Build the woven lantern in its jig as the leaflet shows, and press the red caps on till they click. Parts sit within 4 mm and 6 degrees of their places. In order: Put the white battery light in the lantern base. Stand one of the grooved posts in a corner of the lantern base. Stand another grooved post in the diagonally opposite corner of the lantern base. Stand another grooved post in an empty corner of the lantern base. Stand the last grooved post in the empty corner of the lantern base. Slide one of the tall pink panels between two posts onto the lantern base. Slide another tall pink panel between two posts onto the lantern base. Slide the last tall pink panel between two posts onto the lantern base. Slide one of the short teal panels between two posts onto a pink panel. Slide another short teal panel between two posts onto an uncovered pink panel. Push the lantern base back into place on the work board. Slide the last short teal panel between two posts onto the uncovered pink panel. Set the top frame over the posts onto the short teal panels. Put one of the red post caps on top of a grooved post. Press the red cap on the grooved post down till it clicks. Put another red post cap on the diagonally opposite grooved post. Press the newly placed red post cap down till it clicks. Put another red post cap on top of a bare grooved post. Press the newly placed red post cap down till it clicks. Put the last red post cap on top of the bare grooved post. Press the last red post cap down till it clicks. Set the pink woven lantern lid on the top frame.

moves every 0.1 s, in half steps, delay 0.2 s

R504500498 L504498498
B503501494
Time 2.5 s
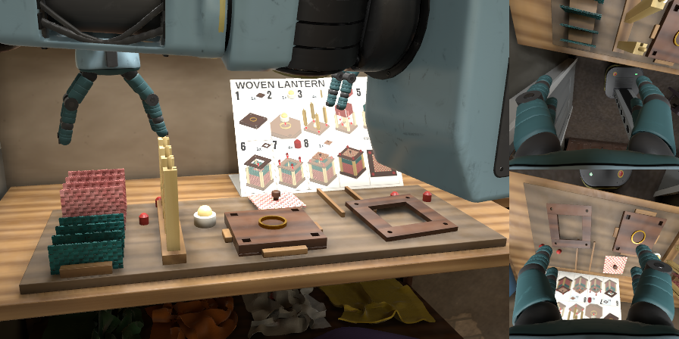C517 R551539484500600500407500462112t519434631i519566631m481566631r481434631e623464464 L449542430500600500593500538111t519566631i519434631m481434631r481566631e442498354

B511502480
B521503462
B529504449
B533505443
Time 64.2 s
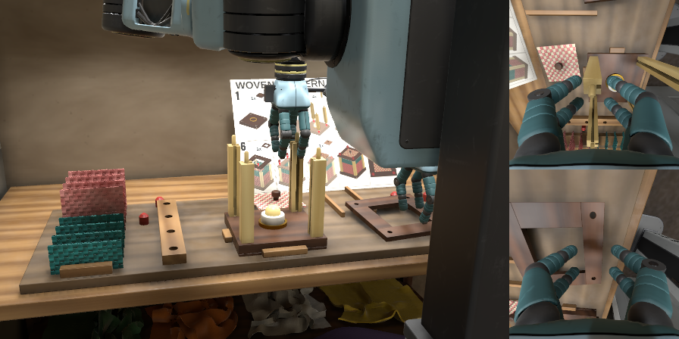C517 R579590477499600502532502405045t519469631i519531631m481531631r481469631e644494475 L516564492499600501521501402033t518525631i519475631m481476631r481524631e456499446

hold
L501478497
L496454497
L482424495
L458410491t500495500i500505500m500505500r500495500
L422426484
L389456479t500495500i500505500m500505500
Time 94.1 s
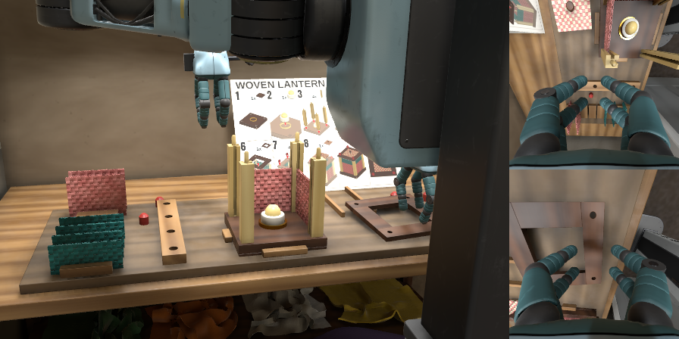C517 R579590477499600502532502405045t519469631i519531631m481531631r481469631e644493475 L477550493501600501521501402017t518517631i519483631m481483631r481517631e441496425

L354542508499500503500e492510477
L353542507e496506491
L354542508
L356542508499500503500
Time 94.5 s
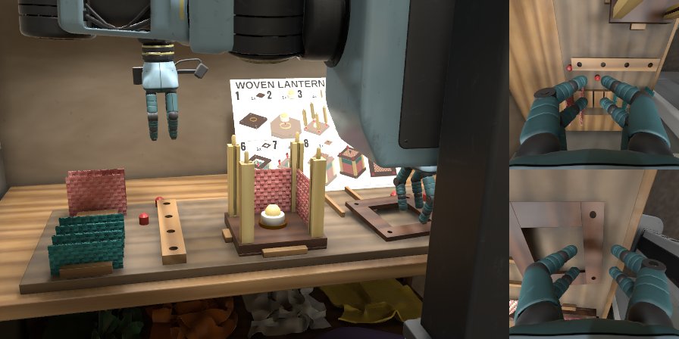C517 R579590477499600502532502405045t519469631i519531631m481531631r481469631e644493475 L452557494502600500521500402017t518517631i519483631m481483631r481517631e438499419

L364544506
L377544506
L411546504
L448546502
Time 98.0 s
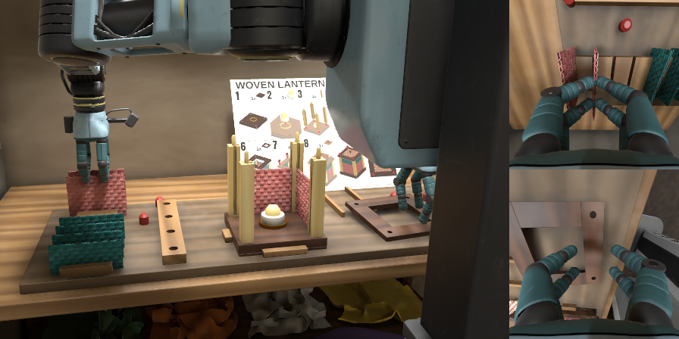C517 R579590477499600502532502405045t519469631i519531631m481531631r481469631e644493475 L420580497500600500521500402000t518509629i519494628m481493628r481508628e441507425

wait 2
L505476497
L513454494
L538432482e484470470
L568420471
L595422458
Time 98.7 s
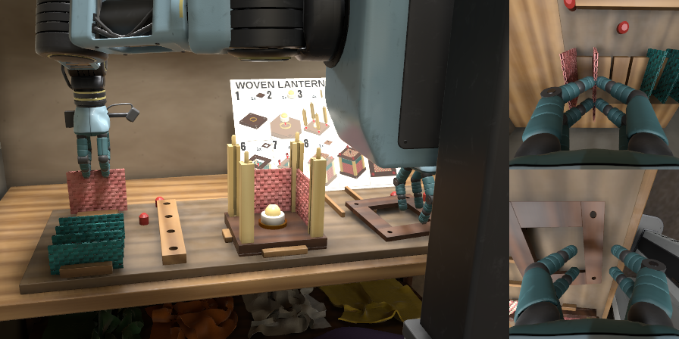C517 R579590477499600502532502405045t519469631i519531631m481531631r481469631e644493475 L421576497500600500521500402000t518509629i519494628m481493628r481508628e440506424

L614428451
L623432447
L628434447
L627436445
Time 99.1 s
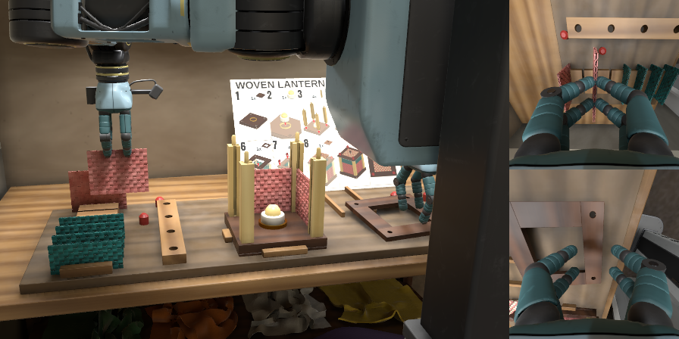C517 R579590477499600502532502405045t519469631i519531631m481531631r481469631e643493476 L436564491499600500521501402000t518509629i519494628m481493628r481508628e436501415

L627436445
L627436445
L627436445
L627436445e505476511
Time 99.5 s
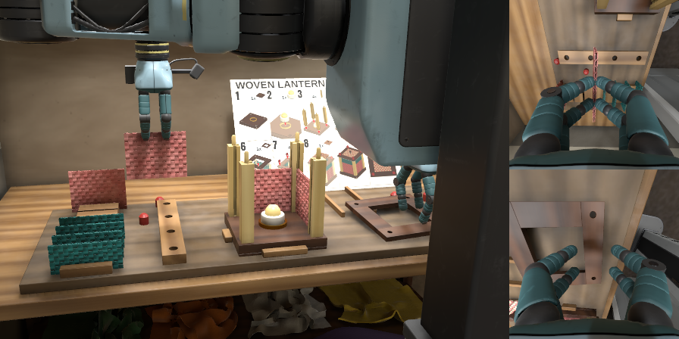C517 R579590477499600502532502405045t519469631i519531631m481531631r481469631e643493476 L456553482499600501521501402000t518509629i519494628m481493628r481508628e435499409

L629436445e506476522
L629436445e512470534
L627436445
L627438445499500498500
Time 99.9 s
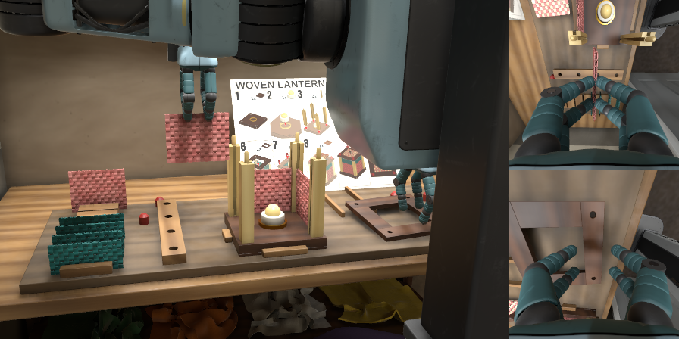C517 R579590477499600502533502405045t519469631i519531631m481531631r481469631e644494475 L477543474499600501521501402000t518509629i519494628m481493628r481508628e435496409

L627440445
L625454446
L616470450
L586498462
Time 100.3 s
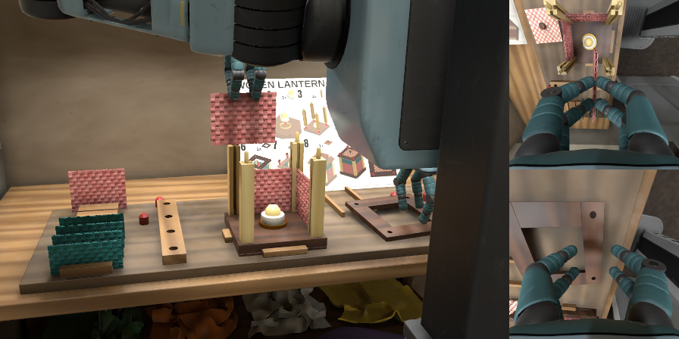C517 R579590477499600502532502405045t519469631i519531631m481531631r481469631e644494475 L498533465499600501521501402000t518509629i519494628m481493628r481508628e438491417

L555518476
L527522487
L510514493
hold
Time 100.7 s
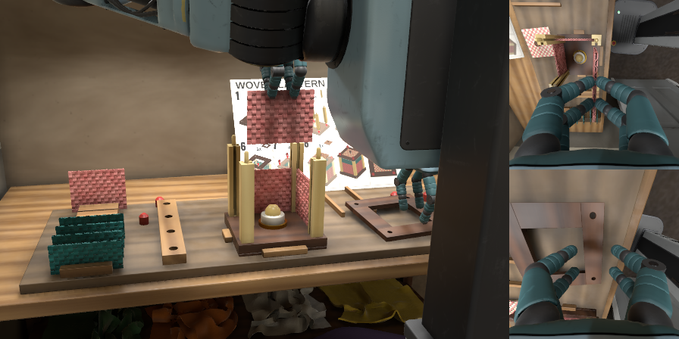C517 R579590477499600502532502405045t519469631i519531631m481531631r481469631e644494475 L511533460499600500521501402000t518509629i519494628m481493628r481508628e443487426

L503502496499500498500
hold
hold
hold
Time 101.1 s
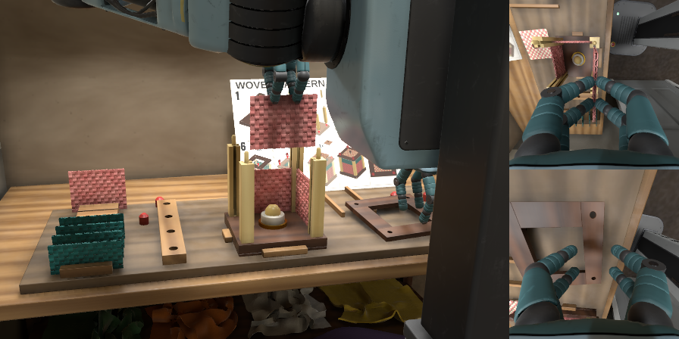C517 R579590477499600502532502405045t519469631i519531631m481531631r481469631e644494475 L512534459500600500521500402000t518509629i519494628m481493628r481508628e443487427

hold
hold
hold
hold
L499500498
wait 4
L500504496
L500508496
L500510496i500512494m500514493r500484492
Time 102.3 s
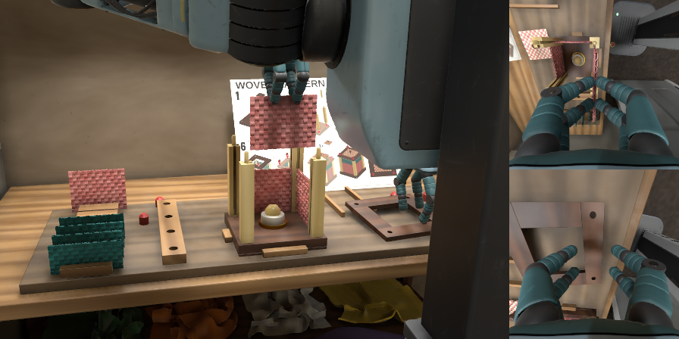C517 R579590477499600502532502405045t519469631i519531631m481531631r481469631e644494475 L512534459500600500521500402000t518509629i519494628m481493628r481508628e443487427

L498512496500498500500
L499512498
L501512497
L501512497
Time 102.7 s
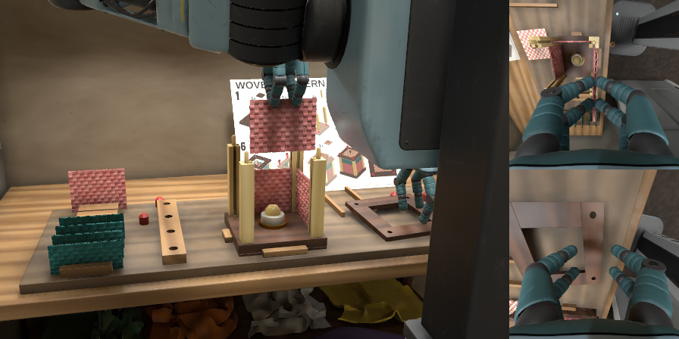C517 R579590477499600502532502405045t519469631i519531631m481531631r481469631e644494475 L512536459500600500521500402000t518509629i519494628m481493628r481508628e443488427

L501512497
L501512497
L501512497
L501512497
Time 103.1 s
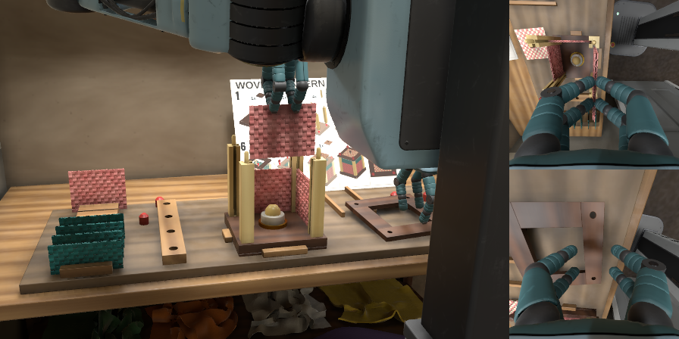C517 R579590477499600502532502405045t519469631i519531631m481531631r481469631e644494475 L511538459500600500522500402000t518509629i519494628m481493629r481508628e443489427

L501512497
hold
hold
hold
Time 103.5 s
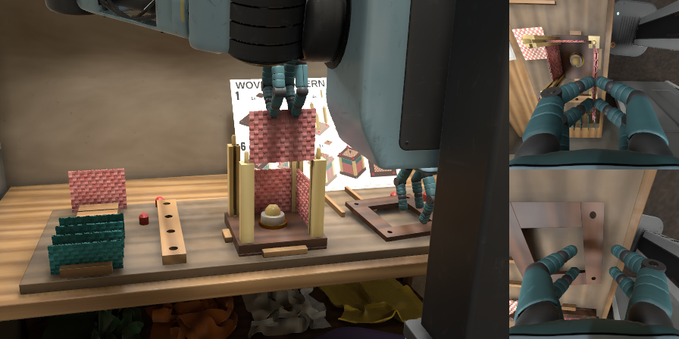C517 R579590477499600502532502405045t519469631i519531631m481531631r481469631e644494475 L511540459500600500522500402000t518509629i519494628m481493629r481508628e442490427

hold
L502516499500498500500e501498502
L501534502498498501500
L502554504
L502568504496500502500
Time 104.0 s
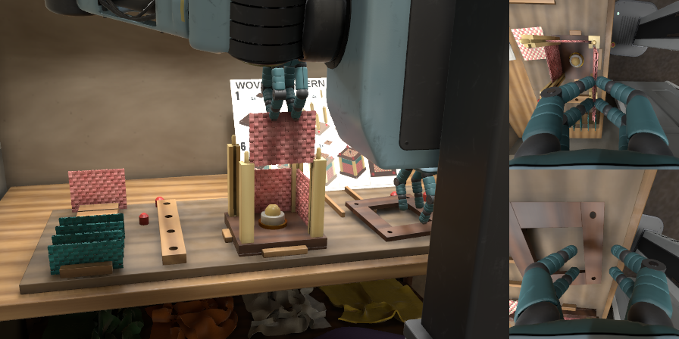C517 R579590477499600502532502405045t519469631i519531631m481531631r481469631e644494475 L511541459500600500522500402000t518509629i519494628m481493629r481508628e442490427

L503580501498500501500
L502588499
L501594497
L500594496
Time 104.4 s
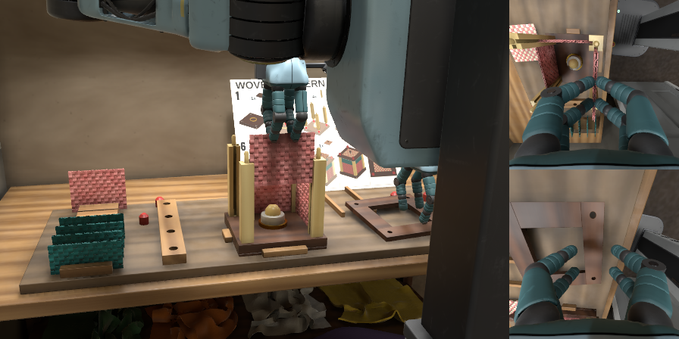C517 R579590477499600502532502405045t519469631i519531631m481531631r481469631e643493476 L512552460500600498523498403000t518509629i519494628m481493629r481508628e443493429

L500584496e504528509
L501572497
L499552498
L499534498
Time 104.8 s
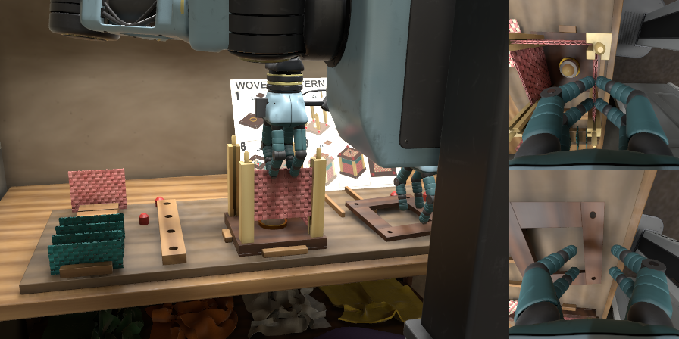C517 R579590477499600502532502405045t519469631i519531631m481531631r481469631e643493476 L512567460500600498523498403000t518509629i519494628m481493629r481508628e443500430

L501518497
hold
hold
hold
